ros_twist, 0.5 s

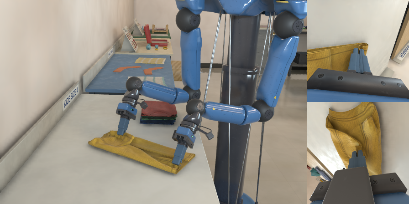R 428 -356 42, 56 6 -83, -83 3 -55, 3. L 515 -49 28, 67 -1 -74, 74 -2 67, 3. Base. Camera 1481 371 605, -83 -45 -31, -48 88 2

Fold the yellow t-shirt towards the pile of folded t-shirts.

right_twist: {linear: {x: 0.000, y: 0.000, z: 0.004}, angular: {x: 0.02, y: -0.02, z: 0.02}}
right_gripper: {position: 0.022}
left_twist: {linear: {x: 0.000, y: 0.000, z: 0.005}, angular: {x: 0.00, y: 0.00, z: 0.00}}
left_gripper: {position: 0.022}
cmd_vel: {linear: {x: 0.000, y: 0.000}, angular: {z: 0.000}}
